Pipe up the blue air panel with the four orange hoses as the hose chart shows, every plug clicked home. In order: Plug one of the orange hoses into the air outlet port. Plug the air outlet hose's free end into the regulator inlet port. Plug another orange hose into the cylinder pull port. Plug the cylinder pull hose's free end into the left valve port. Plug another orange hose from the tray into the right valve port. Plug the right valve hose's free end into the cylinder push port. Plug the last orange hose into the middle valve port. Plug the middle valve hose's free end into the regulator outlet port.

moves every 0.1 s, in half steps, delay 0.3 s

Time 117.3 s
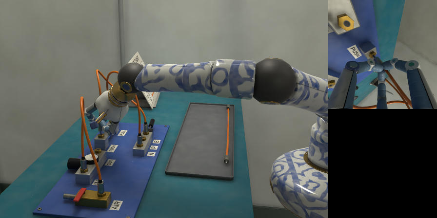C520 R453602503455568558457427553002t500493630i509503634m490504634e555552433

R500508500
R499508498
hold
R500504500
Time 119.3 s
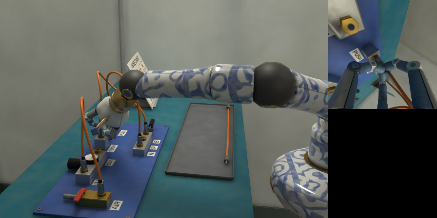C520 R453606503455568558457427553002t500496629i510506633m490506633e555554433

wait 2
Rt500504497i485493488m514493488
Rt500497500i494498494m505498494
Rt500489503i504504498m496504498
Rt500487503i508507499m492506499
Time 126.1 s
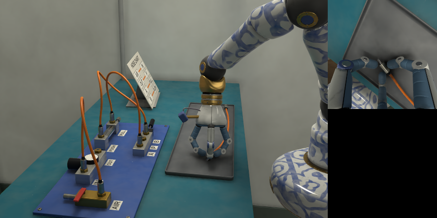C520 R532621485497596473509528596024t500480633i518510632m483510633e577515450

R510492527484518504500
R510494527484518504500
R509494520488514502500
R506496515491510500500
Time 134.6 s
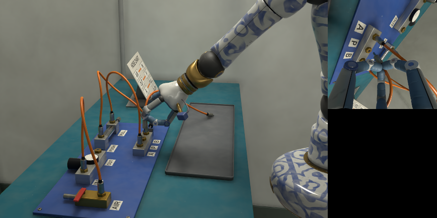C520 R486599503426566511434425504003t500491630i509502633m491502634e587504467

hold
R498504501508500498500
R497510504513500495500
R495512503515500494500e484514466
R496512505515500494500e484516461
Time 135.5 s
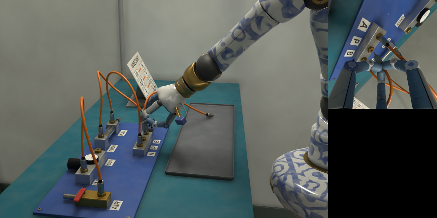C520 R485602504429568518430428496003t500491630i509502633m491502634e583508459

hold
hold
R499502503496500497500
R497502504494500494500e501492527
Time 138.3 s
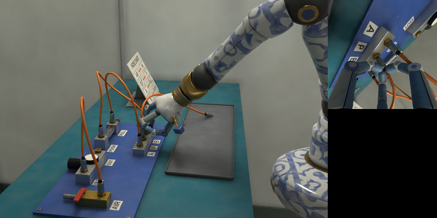C520 R484609505430569517429429498009t500492629i506513630m487507635e575514454

R495492503t500501500
R495494503
hold
hold
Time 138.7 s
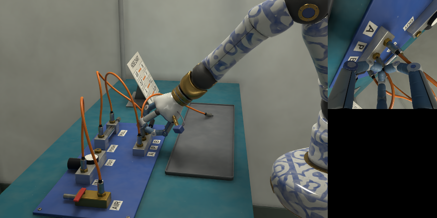C520 R484608505431570517429430498007t500490630i506509632m488504636e577513455

hold
hold
R498512501
R498520501t500505498i489491491m515495489e484514491
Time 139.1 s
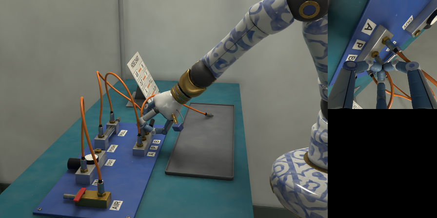C520 R484607505431570517428430498005t500490630i508507633m490502635e577512456

R498528501t500507497i486489488m518493486e480518488
R496536502i485488488e475524484
R496544500e471530479
R496548500e468532478
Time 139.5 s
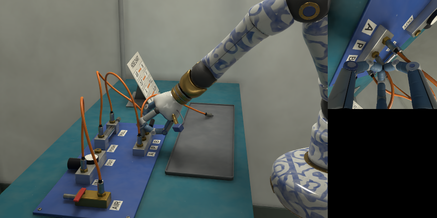C520 R484608505430570517429430498005t500491629i508509633m490504635e576513455

R494546501m521489486e471528484
R495538503
R494504501499500498500i488483493
hold
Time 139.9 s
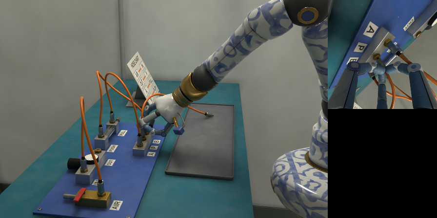C520 R484610505429569517430429498005t500498625i505513629m487507636e574515453

Rm522490484
Ri488487491
hold
R499510503
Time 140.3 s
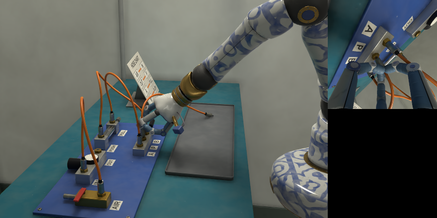C520 R483609505429569517430429497002t500497626i505509631m487503636e576514453

hold
R498508501
R498506501
R498504501
R500504500
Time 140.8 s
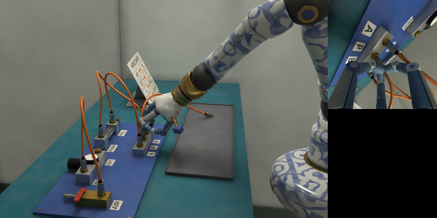C520 R483608505430569517430429497002t500496626i505509631m487503636e576514454

R500502500
R499502498
hold
R500502500500500500500
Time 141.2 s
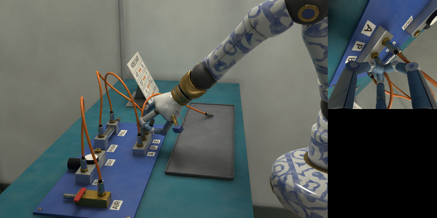C520 R483608505430569517430429497002t500495627i505507631m487502637e576514454

Rm520492483
Rt500499501i492492493m515495487
Rt500493504i502498498m505501493
R500504500t500489505i509502501m498505496
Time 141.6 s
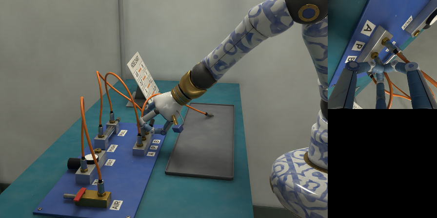C520 R483608505430569517430429497002t500495627i505507632m487501637e576513454

Rt500489505i510503501m497506496
Rt500490506i510503502m496507499
Rt500496502i509502502m498505500
Rt500499500
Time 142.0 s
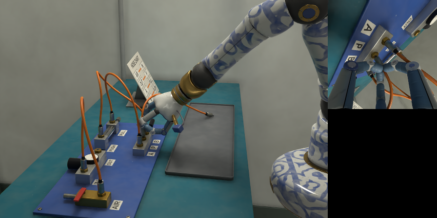C520 R484608505430569517430429498008t500488630i509507631m487503632e576514454

Rt500501499i505502501m500502501
hold
Rt500501500m500501501
R499498498496504500500i503502502
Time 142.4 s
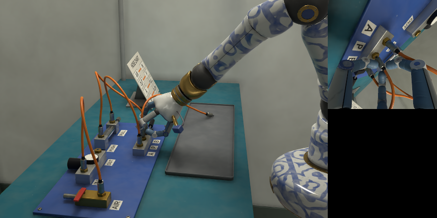C520 R483608505430569517429429498020t500482633i516508632m485508632e576514454

R501498497490506503500i502502502
R501496497486510503500
R501496497486512503500i501502501
R499498498488510502500i500502501
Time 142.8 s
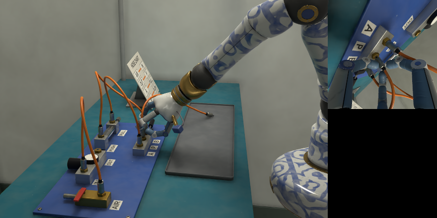C520 R483608505430569517430429500020t500483633i517508633m485509633e576513454

R499498498489508501500m500499500e502490517
R500498500i499501500
Rm500499500
hold
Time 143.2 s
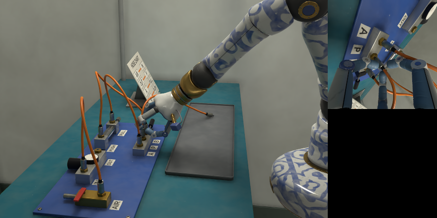C520 R483608505429569515432428511021t500483633i517509633m485510633e577512456

Ri499500500m500499500
Ri499499500
Ri499499499
Rt500501500i499498499m501499500
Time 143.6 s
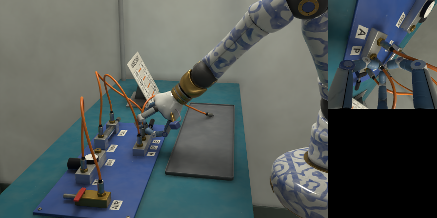C520 R483607505430569515432428514020t500483633i516510633m485509633e577511458

R501502502500502500500t500505500i495496499m505497500
R499502503i496497500
R499500503500500500500t500505500i496497500m505497500
Rt500499500i496497500m505497499
Ri496497500m505497499
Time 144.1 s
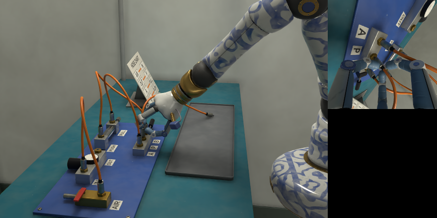C520 R484608505430569515432428515012t500486633i512507633m488507633e577511457

Ri495497500m501499499
Rt500502499i498499498m503499498
Rt500505498i495498496m506497496
Rt500506497i494497494m508496494
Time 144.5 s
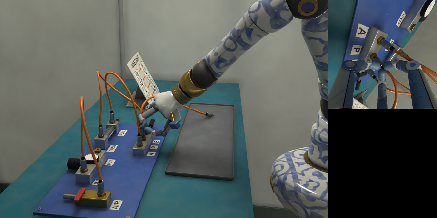C520 R483607505429569515432428515008t500485633i510505634m490505634e577511458

Rt500504498i495497495m507497495
Rt500503499i495497496m506497496
hold
hold
R498506501t500505498i492495493m509495493
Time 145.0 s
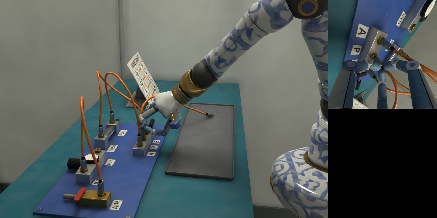C520 R484608505430569515432428515007t500489631i510505633m490506633e577511458

R498514501t500506496i489494491m512493491
R498520501t500507496i488493490m513492490
R500526500i487491489m514491488
R499532498t500504498i485491489m515490488
R497536499
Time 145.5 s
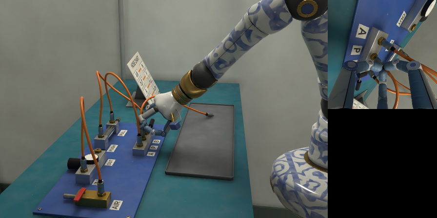C520 R484608505429569515433428515004t500493628i510506632m490506633e576512457

R496532502e480518492
hold
R494522501
R494510501m515489490
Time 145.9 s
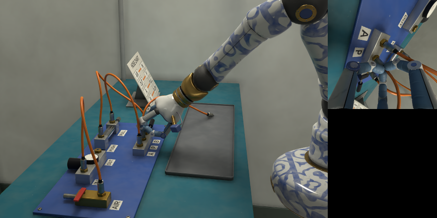C520 R484610505429568515433427515003t500496626i511507631m491507631e574514455

R495500503
R495492503
R496492502t500503499
Ri484493488
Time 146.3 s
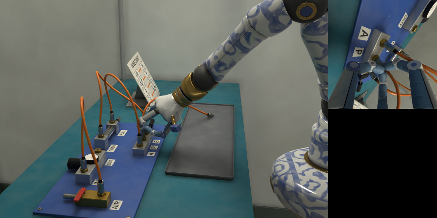C520 R484609505429569515432428515002t500495627i510505632m491505632e576513456

Rt500505498m516493488
hold
hold
Rt500506497m516493487
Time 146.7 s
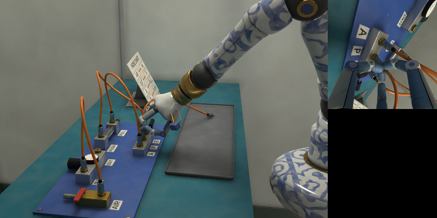C520 R483608505430569515432428514002t500493629i510503633m491503633e576512457

Rt500504498i486495489m513495489
Rt500498501i494500495m505499495
Rt500492504i502504499m497504499
Rt500491504i504505500m495505500
R500498500t500491504i504506500m495506500
Rt500493503i504505500
Rt500494503m498501500
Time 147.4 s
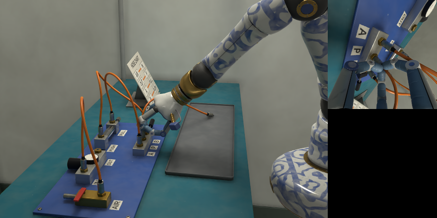C520 R483608505430569515432428514006t500490630i511504632m490504632e577512457

Rt500499501
Rt500502500i502502501m499500501
Rt500503499i501501501
R504496500
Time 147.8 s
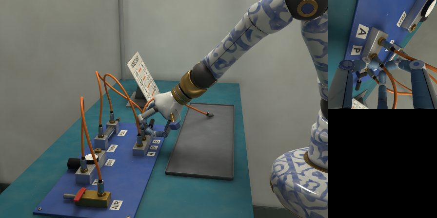C520 R483608505430569515432428514018t500481633i514509632m486508632e577512457

R511490499
R520486496i500500501
R527486495e532478513
R537484496i499499500
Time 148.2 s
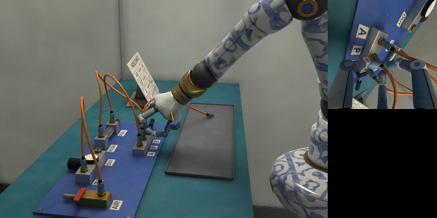C520 R484607505430569515432428514018t500484633i515510633m486508633e578511458

R547484500501498497500i499498499m501500500
R550486505502492487500
R545488512503488480500e549468567
R539484522507484478500i499500500e541480546
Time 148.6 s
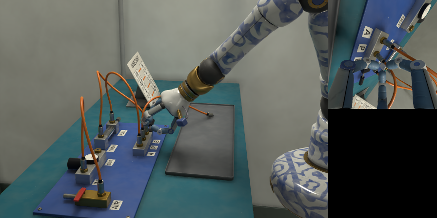C520 R491604504430569515432428514017t500484633i515509633m486508633e586506460

R544486527509480475500e523492506
R549488533509480470500
R551490536511480469500
R548488538511480469500
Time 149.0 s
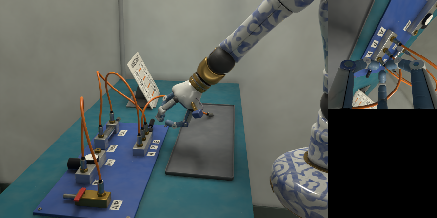C520 R501601507438578511422437504016t500484633i514508633m487508633e595501470

R547488541510480468500
R545488542510480468500
R541490544509480470500
R539490547509480470500
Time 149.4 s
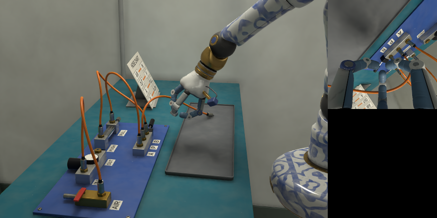C520 R512599515455589509411456488016t500484633i514508633m487508633e595502465

R536490551510480468500
R534492552510480468500
R531496554509480470500
R526498557509478470500
